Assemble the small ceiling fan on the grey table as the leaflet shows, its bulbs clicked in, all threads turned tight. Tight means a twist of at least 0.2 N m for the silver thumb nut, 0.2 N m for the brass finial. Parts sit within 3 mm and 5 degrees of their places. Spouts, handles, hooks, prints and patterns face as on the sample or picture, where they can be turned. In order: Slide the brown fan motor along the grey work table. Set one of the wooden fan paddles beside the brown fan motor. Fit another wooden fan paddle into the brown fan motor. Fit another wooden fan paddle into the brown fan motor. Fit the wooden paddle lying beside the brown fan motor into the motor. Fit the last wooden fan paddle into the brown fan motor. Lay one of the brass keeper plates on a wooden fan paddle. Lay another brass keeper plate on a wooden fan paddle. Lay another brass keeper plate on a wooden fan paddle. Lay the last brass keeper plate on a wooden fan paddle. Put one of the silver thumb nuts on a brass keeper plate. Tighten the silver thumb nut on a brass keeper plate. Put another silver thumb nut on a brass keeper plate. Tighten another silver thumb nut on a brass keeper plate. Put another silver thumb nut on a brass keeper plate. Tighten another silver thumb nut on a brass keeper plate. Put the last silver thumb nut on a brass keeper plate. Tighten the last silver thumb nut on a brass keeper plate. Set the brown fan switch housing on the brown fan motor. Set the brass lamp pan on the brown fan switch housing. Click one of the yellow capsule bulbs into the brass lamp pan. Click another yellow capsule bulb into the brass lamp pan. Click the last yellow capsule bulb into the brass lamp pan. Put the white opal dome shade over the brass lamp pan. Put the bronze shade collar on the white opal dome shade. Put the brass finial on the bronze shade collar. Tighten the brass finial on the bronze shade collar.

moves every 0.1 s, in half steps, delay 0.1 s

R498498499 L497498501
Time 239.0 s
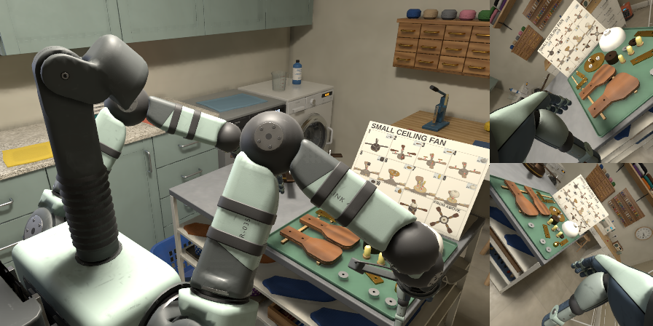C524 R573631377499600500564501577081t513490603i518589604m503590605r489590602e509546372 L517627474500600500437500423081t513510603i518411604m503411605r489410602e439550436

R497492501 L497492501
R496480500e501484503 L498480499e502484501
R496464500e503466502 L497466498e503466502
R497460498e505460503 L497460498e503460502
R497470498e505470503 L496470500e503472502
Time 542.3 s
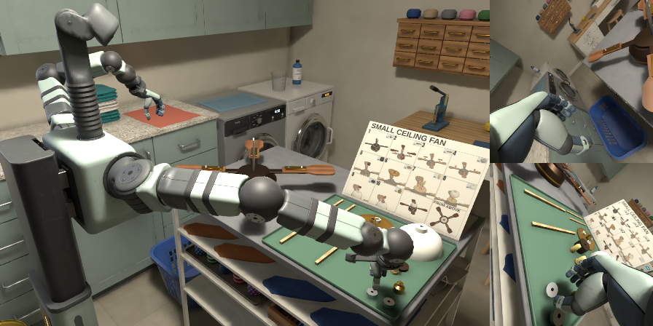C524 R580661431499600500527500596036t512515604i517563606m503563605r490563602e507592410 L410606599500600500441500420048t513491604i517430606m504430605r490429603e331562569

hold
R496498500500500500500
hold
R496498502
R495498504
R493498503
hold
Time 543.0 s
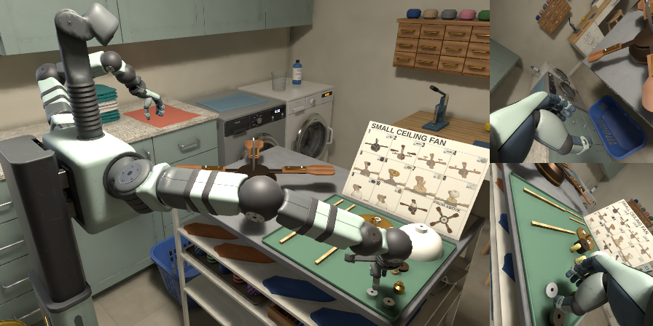C524 R580661431500600500527500596036t512515604i517563606m503563605r490563602e507591410 L410606599500600500441500420048t513491604i517430606m504430605r490429603e331562569

hold
hold
R496514502
R496530502
R496536502500502500500
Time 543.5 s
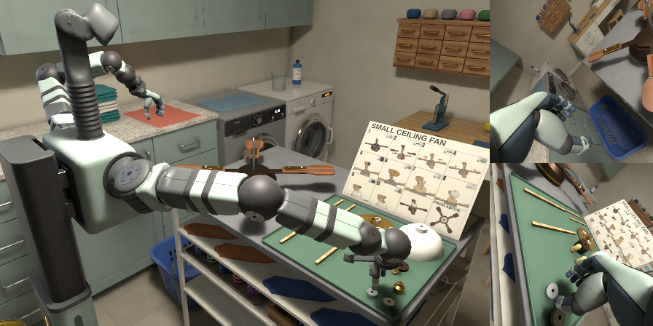C524 R579662432500600500527500596036t512515604i517563606m503563605r490563602e507591410 L410606599500600500441500420048t513491604i517430606m504430605r490429603e331562569

R496534502
R497528501
R498522499
R497512501
hold
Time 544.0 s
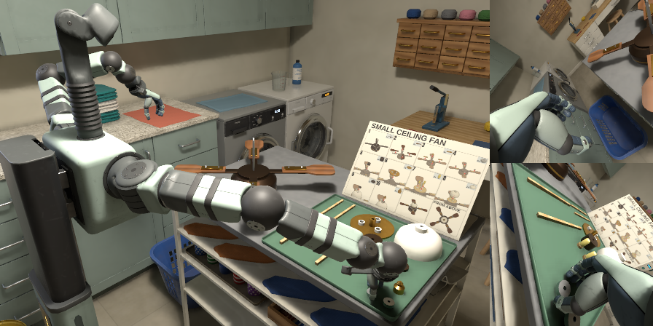C524 R579671432500600500528500596036t512515604i517563606m503563605r490563602e508597411 L410606599500600500441500420048t513491604i517430606m504430605r490429603e331562569

hold
Rt500502500i500498500m500498500r500499500
Rt500505500i500494500m500495500r500496500
Rm500495500
Rt500504500i500494500m500495500r500496500
Rt500504500i500494500m500495500r500496500
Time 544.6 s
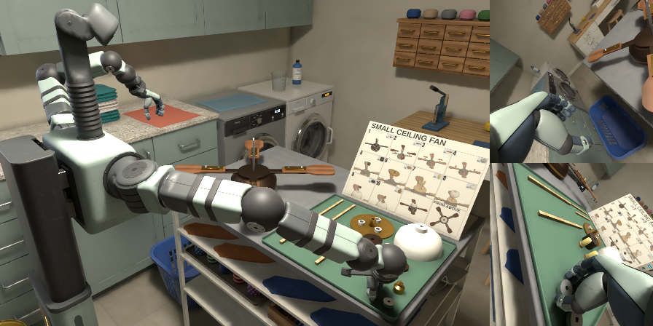C524 R579672432500600500528500596028t512519604i517559606m503559605r490560602e508598411 L410606599500600500441500420048t513491604i517430606m504430605r490429603e331562569

Rt500504500i500494500m500495500r500496500
Rt500502500i500494500m500495500r500496500
Rt500499500i500499500r500496500
Rt501506498i500496498m500499499r500494500
Rt501513497i500494498m500499499r500493500
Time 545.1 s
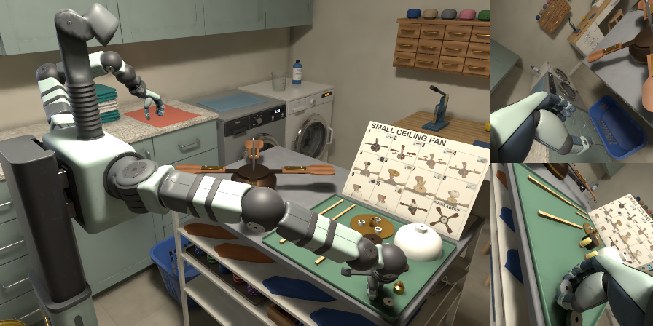C524 R579672432500600500528500596022t512519605i518553606m503554606r490555602e508598411 L410606599500600500441500420048t513491604i517430606m504430605r490429603e331562569

Rt502518495i500492497m500498498
Rt501515496m501496498
Ri499490497m501495498
Rt501513497
hold
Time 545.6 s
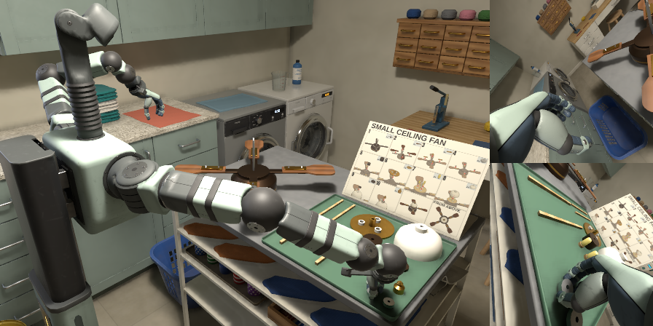C524 R579672432500600500528500596019t513523604i518553605m504555605r490548602e508598411 L410606599500600500441500420048t513491604i517430606m504430605r490429603e331562569

hold
hold
R497496501
hold
hold
R497496501
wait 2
R497484501
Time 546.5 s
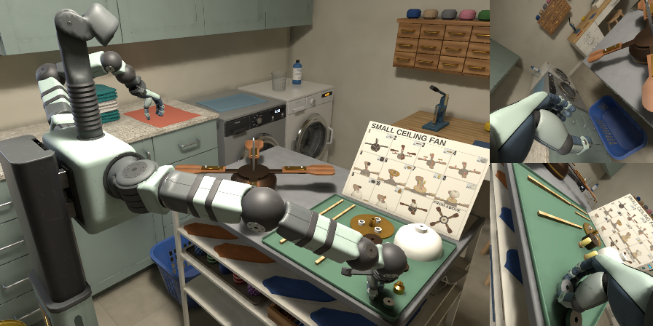C524 R580672432500600500528500596019t513522604i518553606m504554605r490548602e508598411 L410606599500600500441500420048t513491604i517430606m504430605r490429603e331562569

R497470501500498500500
R496446502500490500500
R491428506500480500500
R477416526500472500500
R461416546500468500500
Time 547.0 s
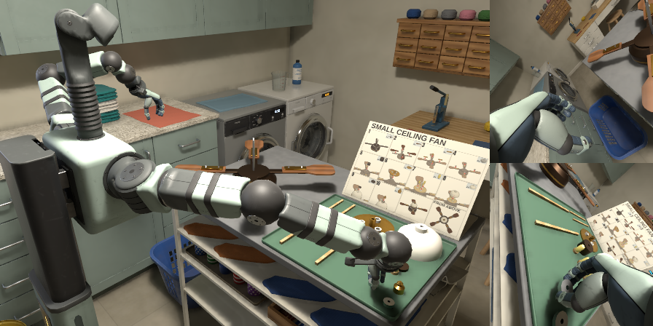C524 R579662433500600500521500598019t513522604i518553606m504554605r490548602e508593411 L410606599500600500441500419048t513491604i517430606m504430605r490429603e331562569

R450418561500468500500
R447422566500468500500
R446424567500468500500
R447428566502468501500
R452438557502472501500
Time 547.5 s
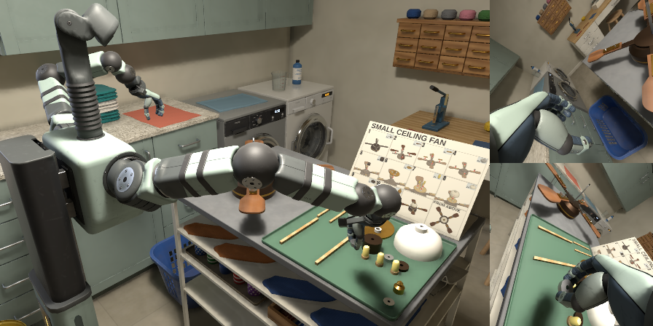C524 R568642447500600500492500600019t513522604i518553606m504554605r490548602e504573414 L409606599500600500441500419048t513491604i517430606m504430605r490429603e331562569

R462450545500478500500
R477472526
R492488509500496500500
R497498501
R498500499502500501500
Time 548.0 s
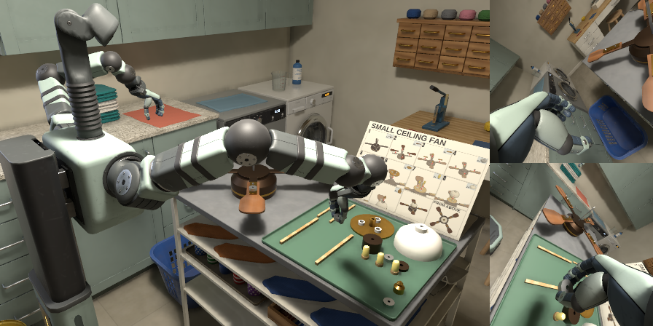C524 R560631457500600500476500597019t513522604i518553606m504554605r490548602e501564417 L409606599500600500441500420048t513491604i517430606m504430605r490429603e331562569

hold
hold
hold
B502501506
B504503516
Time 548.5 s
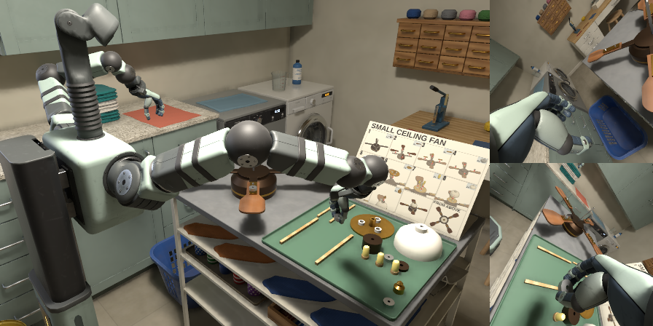C524 R560632457499600500476500597019t513522604i518553606m504554605r490548602e501565417 L410606599500600500441500420048t513491604i517430606m504430605r490429603e331562569

B508506528
R498496503 B511509540
B514512550
B516513559
B518515567
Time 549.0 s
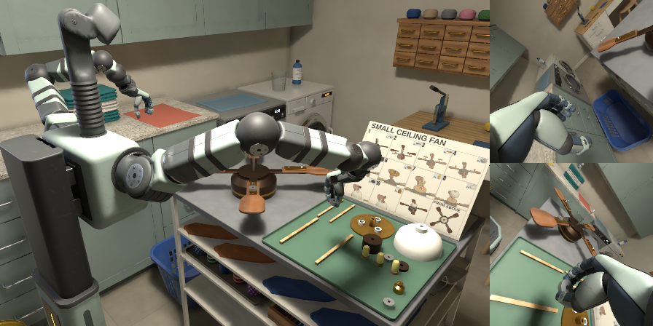C524 R561632482499600500465499594019t513522604i518553606m504554605r490548602e507565436 L395606606500600500450500413048t513491604i517430606m504430605r490429603e320562568

B519516574
B520518577
B521518580
B521519582
B520518580
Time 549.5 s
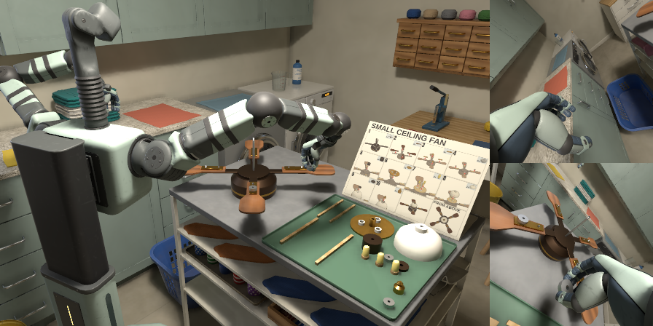C524 R551632540499600500442499581019t513522604i518553606m504554605r490548602e511565481 L358606615500600500475500403048t513491604i517430606m504430605r490429603e296562559

B520518576
B519517573
B518515567
B516513559
B513511550
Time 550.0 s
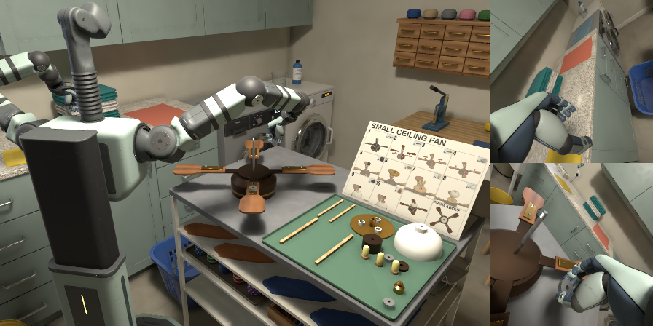C524 R524632595499600500422500562019t513522604i518553606m504554605r490548602e502565527 L318606615500600500502500400048t513491604i517430606m504430605r490429603e274562543

B510509540
B508506529
B505503517
hold
hold
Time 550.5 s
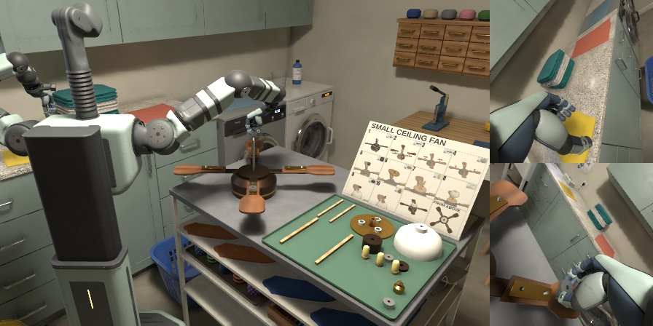C524 R506631618500600500414500551019t513522604i518553606m504554605r490548602e494565548 L300606610500600500515500401048t513491604i517430606m504430605r490429603e266562534

hold
hold
hold
R493508500
R491518499
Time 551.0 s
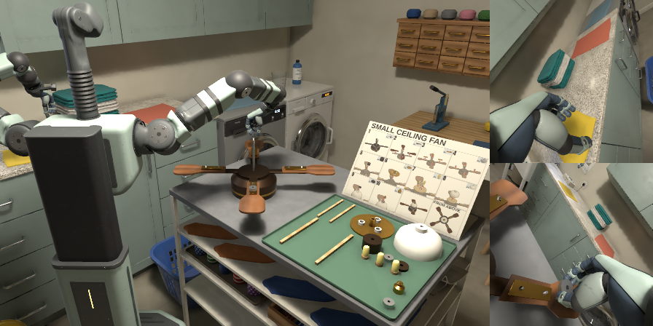C524 R507632618499600500414499551019t513522604i518553606m504554605r490548602e494565548 L300606610500600500516500401048t513491604i517430606m504430605r490429603e266562534

R492524497
R494522498
R497514498
hold
hold
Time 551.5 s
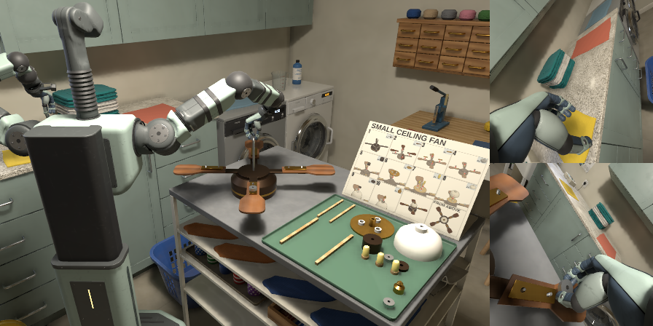C524 R506637618499600500414500551019t513522604i518553606m504554605r490548602e494566549 L300606610500600500516500401048t513491604i517430606m504430605r490429603e266562534

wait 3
R499498497
hold
hold
R502516497
R502534497503498499500
R502538497t500514496i500491497
R501530498502500501500
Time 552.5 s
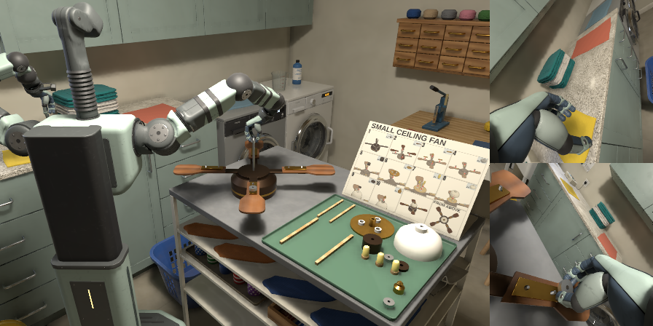C524 R506641618499600500414499551019t513522604i518553606m504554605r490548602e495568550 L300606610500600500516500401048t513491604i517430606m504430605r490429603e266562534

R501524498
R499520497
hold
R498504496
hold
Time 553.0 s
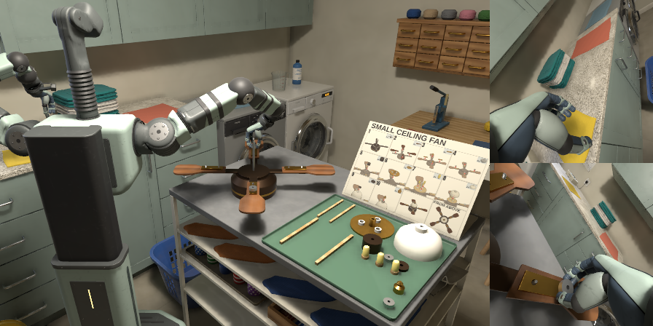C524 R506646618499600501414498551019t512522604i518553605m504554605r490548602e496571551 L300606610500600500516500401048t513491604i517430606m504430605r490429603e266562534

hold
R500502500498500499500t502513497i499493498
R502504501497506498500t502512497i499494498m500496499
R502504501498542499500t502511497
R502504501500582500500
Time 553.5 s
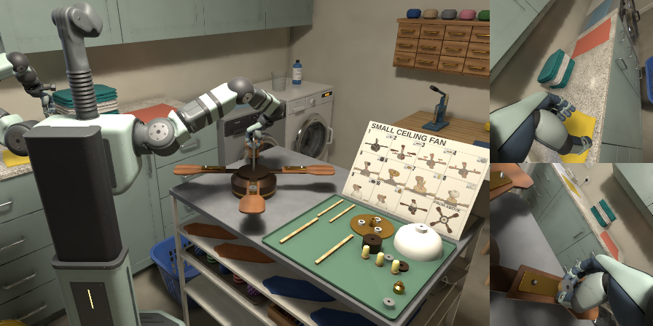C524 R506647618500600500416500554019t513522604i518553605m504554605r490548602e495571551 L300606610500600500516500401048t513491604i517430606m504430605r490429603e266562534

R502504501500604500500t500510498i499494499m500497500
R503504499500606500500
R503504499500608500500i500495499m500498499e480454468
R503504499500608500500t500510498
R504504498500608500500
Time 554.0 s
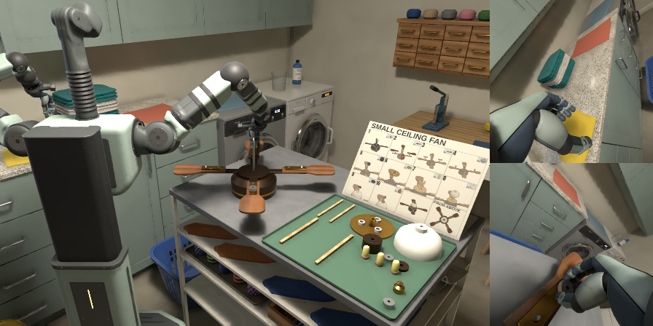C524 R506647619500600500492500600020t512521604i518552606m504554605r490548602e492557541 L300606610500600500516500401048t513491604i517430606m504430605r490429603e266562534

R504504498500608500500
R504504498498606499500i499496499
R504502498498608499500
R504502498500608500500t502509498
R504502498501606498500
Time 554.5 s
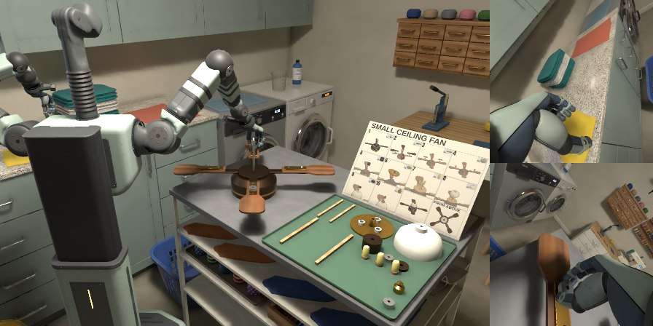C524 R507647619500600499576501564020t512521604i518553606m503554605r490548602e479550551 L300606610500600500516500401048t513491604i517430606m504430605r490429603e266562534

R504502498501606498500
R504502498500608500500
R504502498500608500500
R502500497501600498500
R499500497501566498500
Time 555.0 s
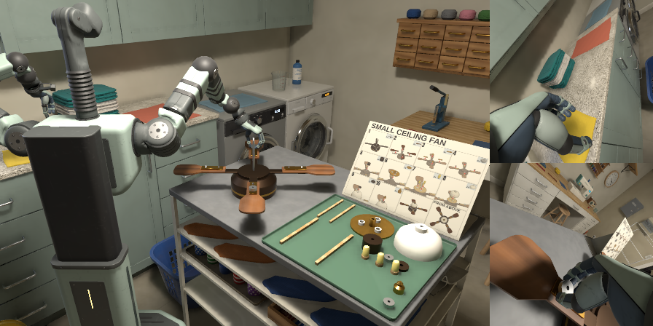C524 R508647619500600500597500476020t511521604i518552606m503554605r490548602e465557572 L300606610500600500516500401048t513491604i517430606m504430605r490429603e266562534

hold
hold
Rt504509498m500496499
Rt503507499i500496499m500497500
Rt500502500i500499500m500499500
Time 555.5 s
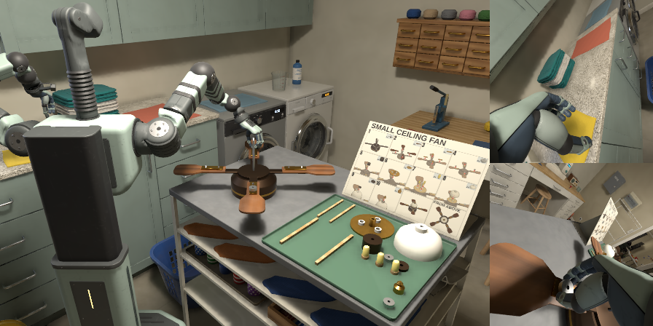C524 R507647619500600500590500457020t512522604i518553606m503555605r490548602e462563578 L300606610500600500516500401048t513491604i517430606m504430605r490429603e266562534

Rt499500500i499500500m500501500
Rt499499500i500501500r500501500
R501502498t500499500m500501500r500502500
Rt500498500i500501500m500501500
Rt500497500i500503500m500503500r500504500
Rt500494500i500507500m500506500r500508500
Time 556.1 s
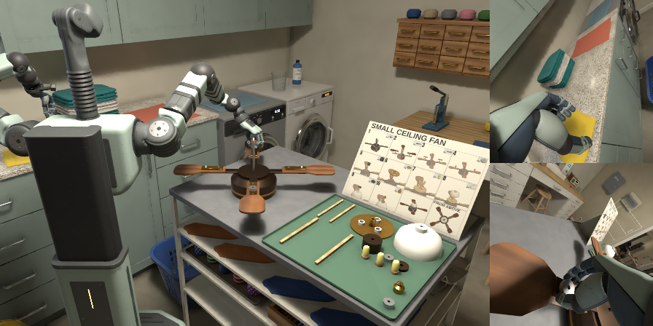C524 R508647619500600500590500457023t511520604i518555606m503557606r490549602e462563578 L300606610500600500516500401048t513491604i517430606m504430605r490429603e266562534

Rt501496500i500507499r500511500
Rt501498500r500510500
Rm500501500
hold
R499498497500494500500t500499500i500501500m500501499r500502500
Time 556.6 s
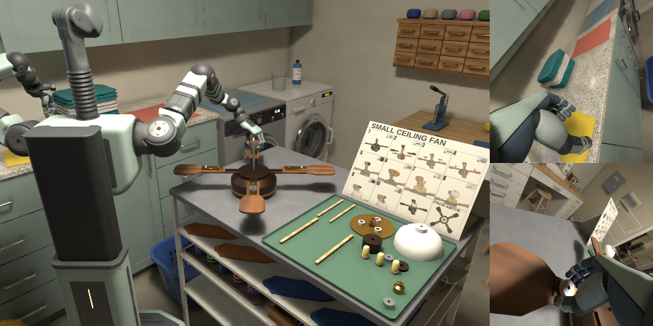C524 R508647619500600500590500457034t512516604i518562605m503563606r490561602e462563578 L300606610500600500516500401048t513491604i517430606m504430605r490429603e266562534

R500498496500458500500t500496500i500504500m500504499r500505500
R499498494500416500500t501495500i500505500m500505500r500506500
R497498493500396500500
R497498493500392500500
R498498496500392500500t500499500e564470413
